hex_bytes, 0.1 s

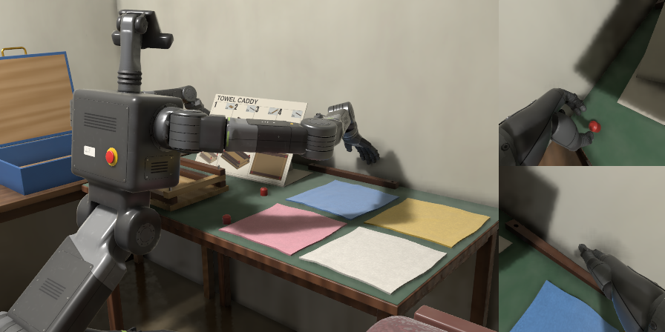R 331 528 1705, -3 100 -2, 68 4 73, 18, tips 62 101 75, 26 133 107, 5 134 118, -16 133 108, -39 117 91. L -165 529 2167, 0 100 0, -91 0 -42, 41, tips 16 -19 125, 23 -74 126, 6 -74 125, -10 -40 66, -21 -39 59. Base. Camera 1349, -1 29 96, 100 3 0

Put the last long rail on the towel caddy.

800800800800800800C837EA7D284D8067D682D7F97188868027BC8337FB81A7F8800800800800800800938800800800800800800800800800800800800800800800800800800
